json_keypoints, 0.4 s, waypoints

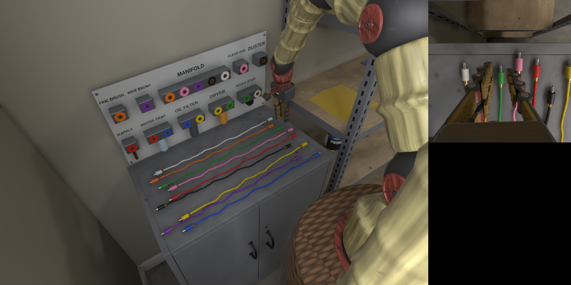R 701 -224 70, 7 -14 -99, -98 -18 -4, 23. Base. Camera -45 309 781, 71 -19 -68, -36 -93 -11
{"arm": {"points": [692.3, -206.5, 188.7, 721.9, -219.9, 71.1, 679.6, -227.8, 69.3]}, "base": [0.0, 0.0, 0.000]}

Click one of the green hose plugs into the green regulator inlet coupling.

{"arm": {"points": [687.8, -169.8, 150.2, 717.5, -185.0, 33.0, 674.9, -191.2, 30.9]}}
